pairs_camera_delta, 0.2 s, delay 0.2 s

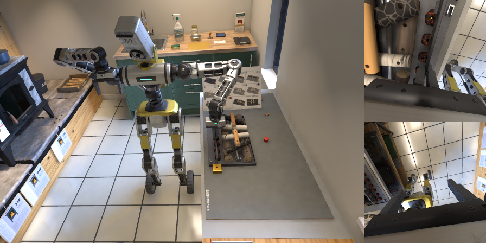R -384 -155 1281, 9 80 60, -99 4 10, 110. L 197 80 1436, 9 79 60, -99 4 10, 6. Base. Camera 1037, -9 -80 -60

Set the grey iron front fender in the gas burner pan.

R: position x=+0 y=+0 z=+0 | L: position x=-4 y=-3 z=+7 rotation rx=-0.1 ry=+0.0 rz=+0.0 grip=-6 | base forward=+0 left=+0 turn_left=+0.0
